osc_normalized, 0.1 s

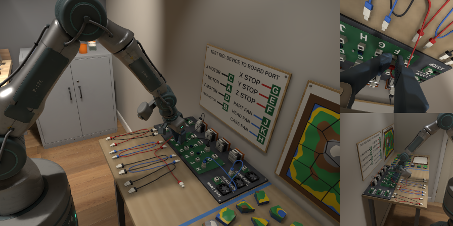R 556 302 45, 29 24 -93, -56 83 4, 12. Base. Camera 431 -500 628, 9 87 -49, 100 -8 5

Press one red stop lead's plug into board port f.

[-0.002, 0.000, -0.007, 0.000, 0.000, 0.000, 1.00, 0.000, 0.000, 0.000]
